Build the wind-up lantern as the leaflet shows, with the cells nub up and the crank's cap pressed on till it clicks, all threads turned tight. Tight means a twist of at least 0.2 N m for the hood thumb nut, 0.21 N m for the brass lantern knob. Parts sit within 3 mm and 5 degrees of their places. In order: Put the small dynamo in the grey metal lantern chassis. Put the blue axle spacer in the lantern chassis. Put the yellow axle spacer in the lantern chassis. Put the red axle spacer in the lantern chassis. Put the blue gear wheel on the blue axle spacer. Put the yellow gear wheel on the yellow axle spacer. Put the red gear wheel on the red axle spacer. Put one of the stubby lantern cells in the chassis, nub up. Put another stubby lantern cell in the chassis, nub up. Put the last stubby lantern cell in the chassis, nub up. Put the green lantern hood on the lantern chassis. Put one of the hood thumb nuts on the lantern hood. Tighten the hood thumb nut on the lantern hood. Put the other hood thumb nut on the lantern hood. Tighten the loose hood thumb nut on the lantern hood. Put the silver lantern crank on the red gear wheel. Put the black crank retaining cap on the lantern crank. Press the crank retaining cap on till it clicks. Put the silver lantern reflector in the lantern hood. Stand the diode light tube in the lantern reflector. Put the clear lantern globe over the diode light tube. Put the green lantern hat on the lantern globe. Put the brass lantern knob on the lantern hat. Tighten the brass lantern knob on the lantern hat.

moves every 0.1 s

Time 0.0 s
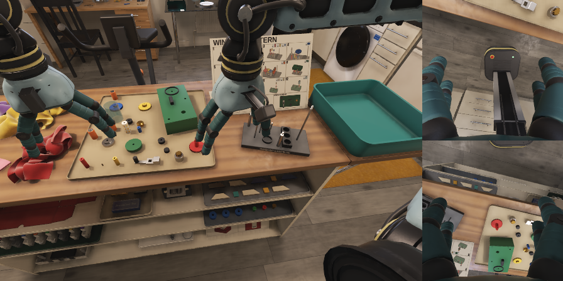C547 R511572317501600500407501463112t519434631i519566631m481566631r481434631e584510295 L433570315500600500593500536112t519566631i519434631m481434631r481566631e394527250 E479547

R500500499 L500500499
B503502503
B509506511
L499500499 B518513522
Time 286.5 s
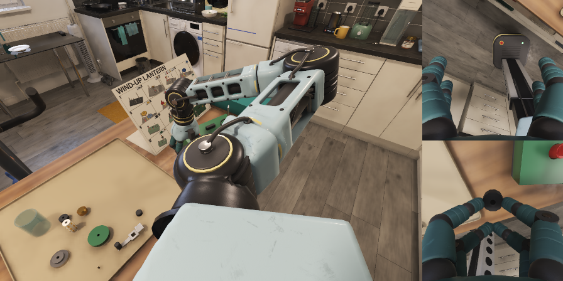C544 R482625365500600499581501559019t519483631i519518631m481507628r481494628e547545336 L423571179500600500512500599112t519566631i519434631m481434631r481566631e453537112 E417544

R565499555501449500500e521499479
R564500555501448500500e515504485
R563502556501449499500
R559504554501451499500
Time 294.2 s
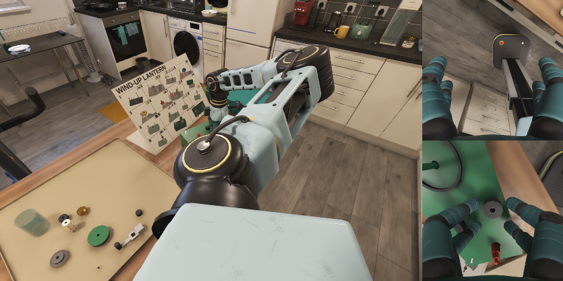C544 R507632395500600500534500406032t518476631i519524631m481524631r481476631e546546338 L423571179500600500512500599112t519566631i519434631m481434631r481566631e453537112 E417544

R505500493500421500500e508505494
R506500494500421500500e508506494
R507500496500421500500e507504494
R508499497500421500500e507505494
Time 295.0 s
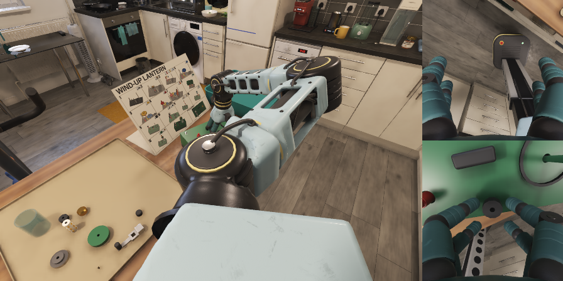C544 R511632394501600500587499550032t518476631i519524631m481524631r481476631e550549335 L423571179500600500512500599112t519566631i519434631m481434631r481566631e453537112 E417544

R508499505500421500500e502504498
R508499506500421500500e501504499
R507499507500421500500e500505500
R506499508500424500500e498507503
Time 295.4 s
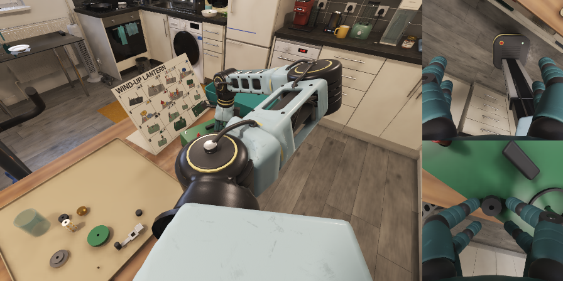C544 R513632396500600500518500598032t518476631i519524631m481524631r481476631e550550334 L423571179500600500512500599112t519566631i519434631m481434631r481566631e453537112 E417544

R504500507500445500500
R503500504500468500500
hold
hold
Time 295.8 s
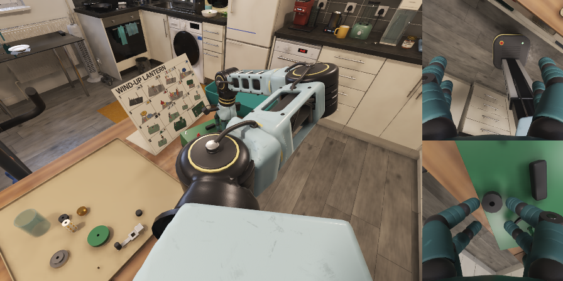C544 R514632397500600500469500595032t518476631i519524631m481524631r481476631e549552335 L423571179500600500512500599112t519566631i519434631m481434631r481566631e453537112 E417544

hold
hold
R500499499500502500500t501512500i500488500m500488500r500512500
R500499498500506500500
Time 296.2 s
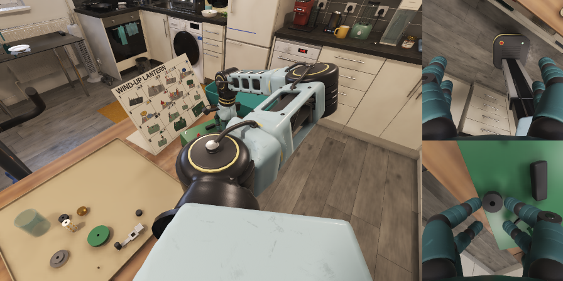C544 R514632397500600500470500595022t518481632i519520631m481519631r481481631e549552335 L423571179500600500512500599112t519566631i519434631m481434631r481566631e453537112 E417544

R500499495500527500500t500506500i500491500m500491500r500509500
R500499491500549500500t500505497i500493497m500495497r500505497e504497496
R499500489500567500500t500512494i500482491m500487493r500513493e505494494
R497500487500575500500t500519490i500472485m500479487r500521487e505493494
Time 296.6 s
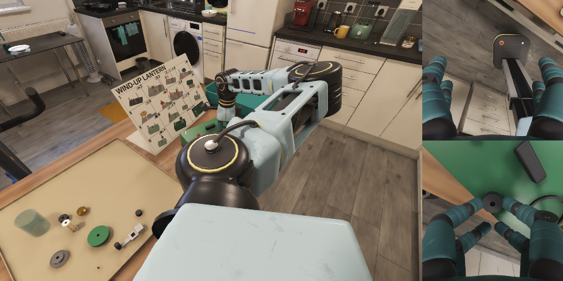C544 R514632395500600500510500600020t518482631i519519631m481510629r481490629e550551334 L423571179500600500512500599112t519566631i519434631m481434631r481566631e453537112 E417544

R495499488500578500500i500473486m500482490r500518490e503493496
R492498489500580500500t500521491i500472486m500485492r500516492e501493498
R490498491500580500500r500515492e499493500
R489498493500580500500i500471486e497493502
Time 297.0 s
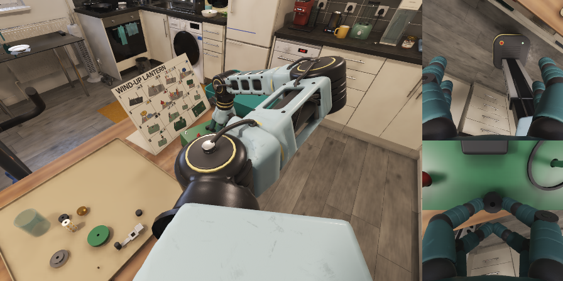C544 R511632392501600500588500547018t518483630i519518631m481506626r481495626e551548333 L423571179500600500512500599112t519566631i519434631m481434631r481566631e453537112 E417544

R488499496500579500500e495494504
R488499499500579500500e493495506
R488499502500579500500e492496507
R489499504501580500500e491497508
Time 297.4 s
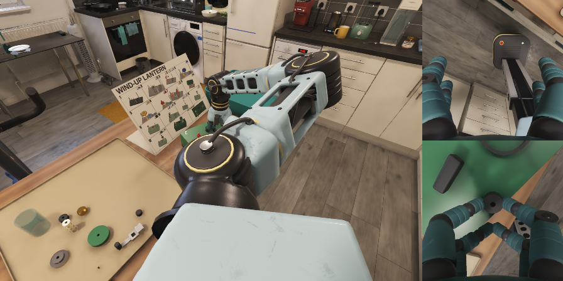C544 R507633392501600499593499463018t518484630i519518631m481506627r481495626e549547335 L423571179500600500512500599112t519566631i519434631m481434631r481566631e453537112 E417544

R491499507501580500500e491498508
R492499508501580500500e490497508
R495499510500579500500e490498508
R497499511500579500500e489496508
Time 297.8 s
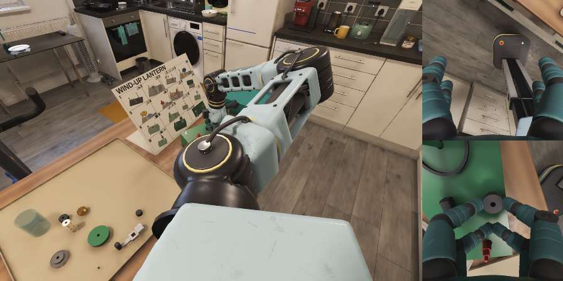C544 R505633395500600499531499405018t518483630i519518631m481506627r481495626e546546338 L423571179500600500512500599112t519566631i519434631m481434631r481566631e453537112 E417544

R500499511500579500500e490496507
R503499511501579500500e492498506
R505499510501579500500e493497505
R508499509501579500500e494496504
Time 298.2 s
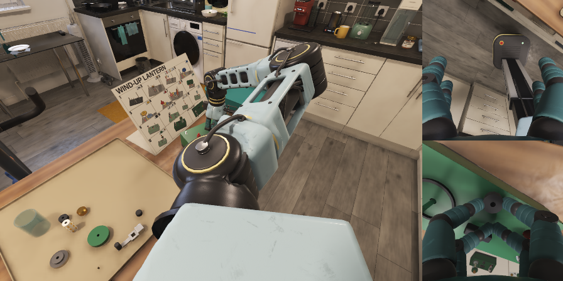C544 R505633398500600499457500410018t518483630i519518631m481506627r481495626e543545340 L423571179500600500512500599112t519566631i519434631m481434631r481566631e453537112 E417544

R510499507500579500500t501519492i500470485e495495503
R511499505500579500500e497495501
R512499503500579500500e498494500
R513499500500579500500e499492499
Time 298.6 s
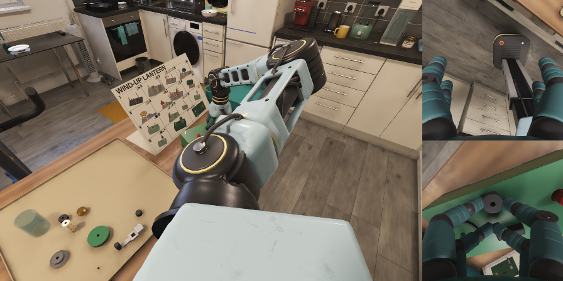C544 R509633400500600499401500486018t519483630i519518631m481506627r481495626e541544340 L423571179500600500512500599112t519566631i519434631m481434631r481566631e453537111 E417544

R513499497500580500500e499489498
R512499495500575500500t500515495i500477490m500488494r500511494e499488498
R508499495500554499500t500505498i500492497m500496498r500504498e499492499
R504499497500525500500t500499500i500501500m500501500r500499500
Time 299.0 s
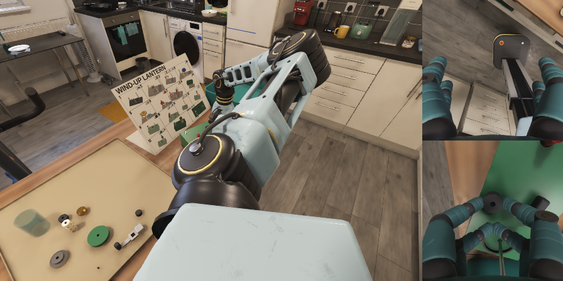C544 R512633400500600500418500557020t519482631i519519631m481506627r481494627e541540340 L423571179500600500512500599112t519566631i519434631m481434631r481566631e453537112 E417544

R498499498500486500500t500497500i500503500m500503500r500497500
R493499498500455500500t500495500i500505500m500505500r500495500
R490499497500434500500t500494500i500506500m500511502r500488502e502507500
R490499496500425500500t500496500i500503500m500513503r500487503e504509499
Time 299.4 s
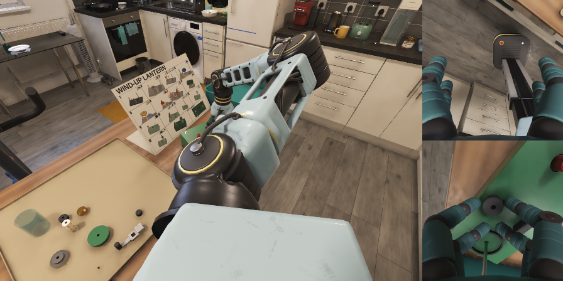C544 R510633399500600499401500516031t519476631i519524631m481514628r481486628e541541340 L423571179500600500512500599112t519566631i519434631m481434631r481566631e453537112 E417544

R491499495500422500500m500511503r500489503e504508499
R493499495500421500500m500507502r500493502e505508498
R494499494501421500500m500504502r500496502e505507498
R495499494500421500500m500503501r500497501e505506497
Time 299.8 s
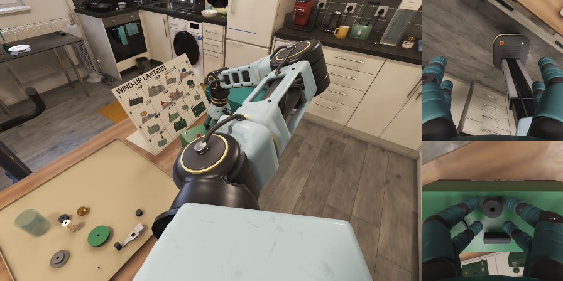C544 R507633398500600500424500435033t519476631i519524631m481523631r481477631e543544340 L423571179500600500512500599112t519566631i519434631m481434631r481566631e453537112 E417544

R496499493500421500500e506506496
R497499492500421500500e506505496
R499499492500421500500e507504495
R501499491500421500500e507504495
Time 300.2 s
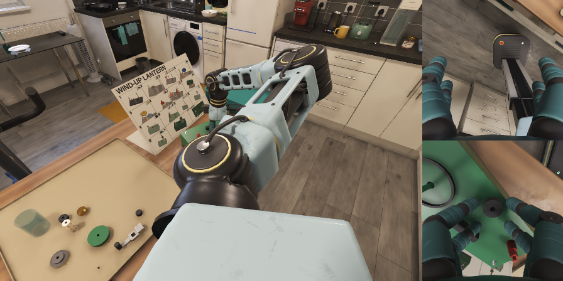C544 R506633396500600500502500400033t519476631i519524631m481524631r481476631e544546339 L423571179500600500512500599112t519566631i519434631m481434631r481566631e453537112 E417544

R503499492500421500500e508504494
R504499492500421500500e508504494
R505500493500420501500e508505494
R507500494500421501500e508503493
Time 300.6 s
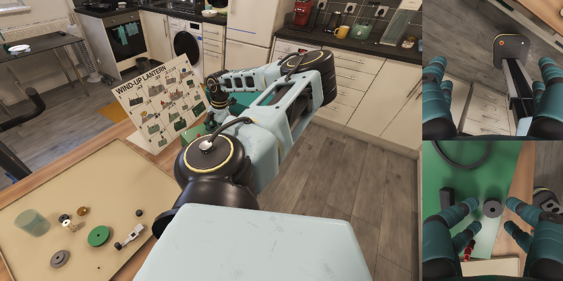C544 R507633394501600500570499429033t519476631i519524631m481524631r481476631e547547337 L423571179500600500512500599112t519566631i519434631m481434631r481566631e453537112 E417544

R507499496500421500500e507504494
R508499497500421500500e506504495
R508499499500421500500e505505496
R508499501500421500500e504505497
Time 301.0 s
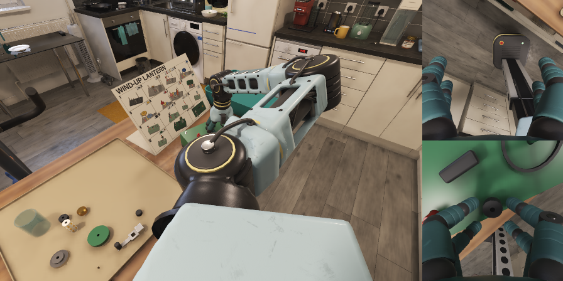C544 R510633393501600500598500519033t519476631i519524631m481524631r481476631e549548335 L423571179500600500512500599112t519566631i519434631m481434631r481566631e453537112 E417544

R507499503500421500500e503507498
R507499504500421500500e502507499
R507500504500420500500e501506500
R508500505500420500500e502505498
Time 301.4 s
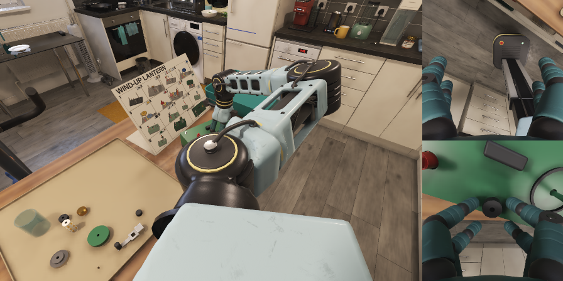C544 R512633395500600500548500588033t519476631i519524631m481524631r481476631e550550334 L423571179500600500512500599112t519566631i519434631m481434631r481566631e453537112 E417544

R507500507500421501500e500505500
R506499509500425500500e499506501
R504499507500445500500
hold
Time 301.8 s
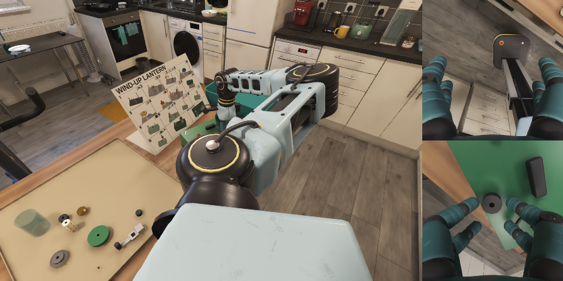C544 R514633397500600500475500597033t519476631i519524631m481524631r481476631e550552335 L423571179500600500512500599112t519566631i519434631m481434631r481566631e453537112 E417544

hold
hold
hold
hold
Rt500511500i500488500m500488500r500512500
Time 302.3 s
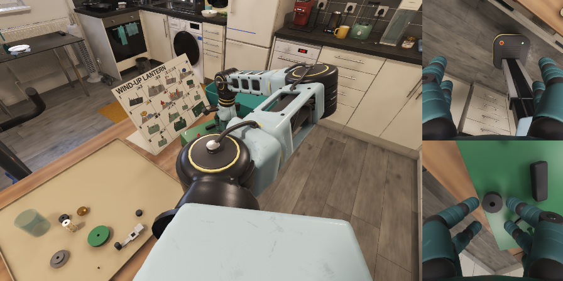C544 R514633397500600500469500595033t519476631i519524631m481524631r481476631e549552335 L423571179500600500512500599112t519566631i519434631m481434631r481566631e453537112 E417544

R501499499500506500500
R501499495500526500500t500511500i500489500m500489500r500511500
R501499491500549500500t500504498i500493497m500495497r500505497
R500499488500567500500t500511494i500482491m500487493r500513493e506494493
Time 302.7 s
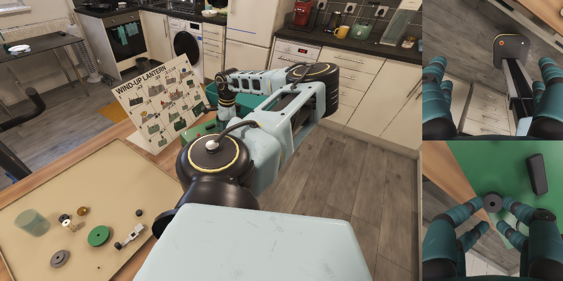C544 R514633397500600500491500600020t519482632i519518633m481512631r481488631e550551335 L423571179500600500512500599112t519566631i519434631m481434631r481566631e453537112 E417544

R498500488500576500500t500517491i500472484m500479487r500521487e505494494
R495499488500579500500e504494495
R493498489500579500500t500520492i500471485m500484491r500516491e502494497
R490498491500579500500i500472486e499493500
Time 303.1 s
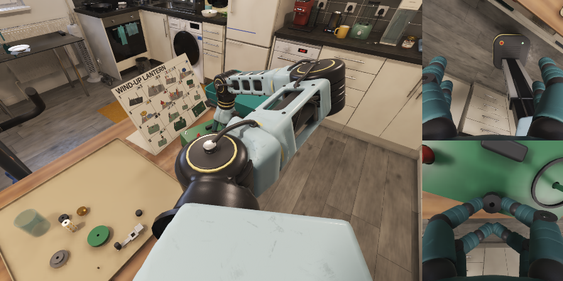C544 R513633393500600500560500580018t519482630i519516631m481505626r481495626e551549333 L423571179500600500512500599112t519566631i519434631m481434631r481566631e453537112 E417544

R489498493500579500500e497494502
R488498496500579500500e495494504
R488499499501580500500e494495505
R488499502501580500500e493496506
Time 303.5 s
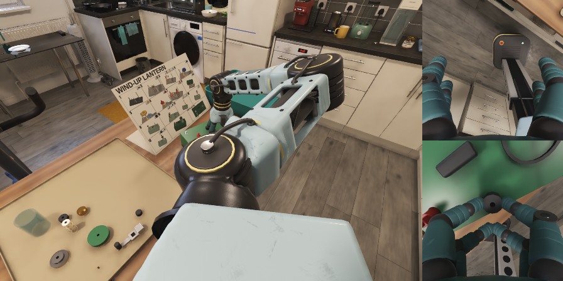C544 R509633391501600499600499495018t519483630i519517631m481505626r481495626e549547334 L423571179500600500512500599112t519566631i519434631m481434631r481566631e453537112 E417544

R489499504501580500500e491497508
R490499507500579500500e490496508
R492499509500579500500e490497508
R494499510500579500500e490498508
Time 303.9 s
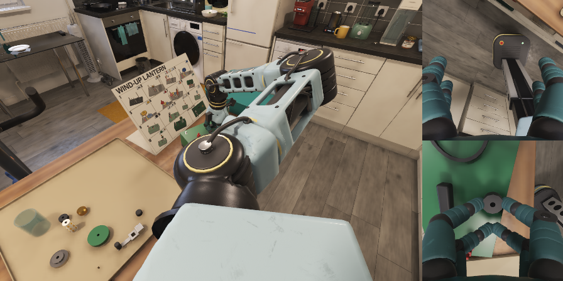C544 R505633393501600499560499420018t519483630i519517631m481505626r481495626e546546337 L423571179500600500512500599112t519566631i519434631m481434631r481566631e453537112 E417544

R497499511501579500500e490498508
R500499511501579500500e491497507
R502499511500579500500e492498506
R505499511500579500500e493498505
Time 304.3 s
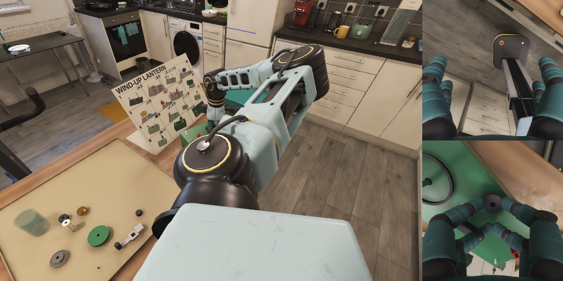C544 R505633397500600500477500403018t519483630i519517631m481505626r481495626e543546340 L423571179500600500512500599112t519566631i519434631m481434631r481566631e453537112 E417544

R507499510500579500500e493495504
R510499508500579500500e495496503
R511499506500580500500e496494502
R512499503500579500500e498493500
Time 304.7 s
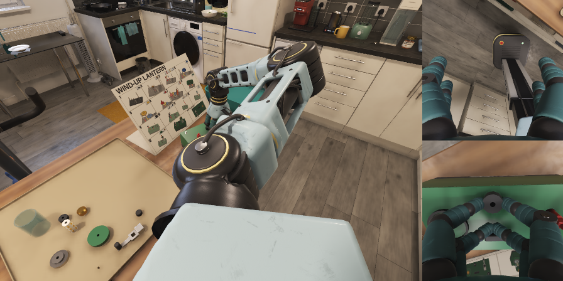C544 R507633400500600499411499455018t519483630i519517631m481505626r481495626e542545341 L423571179500600500512500599112t519566631i519434631m481434631r481566631e453537112 E417544

R513499501500579499500e498490499
R513499498500579499500e499489498
R512499496500575499500t500514495i500477490m500488494r500512494e501489496
R509499496500554500500t500505498i500492497m500496498r500504498
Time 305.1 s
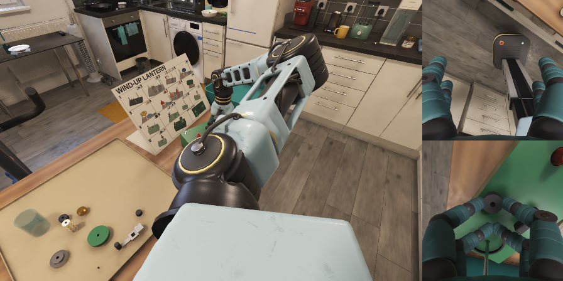C544 R511633400500600500408500539018t519483630i519517631m481506627r481495626e541542340 L423571179500600500512500599112t519566631i519434631m481434631r481566631e453537112 E417544

R504499497500526500500t500499500i500501500m500501500r500499500
R498499498500487500500t500497500i500503500m500503500r500497500
R493499499500455500500t500496500i500505500m500505500r500495500
R491499497500433500500t500493500i500506500m500511502r500489502e503508500
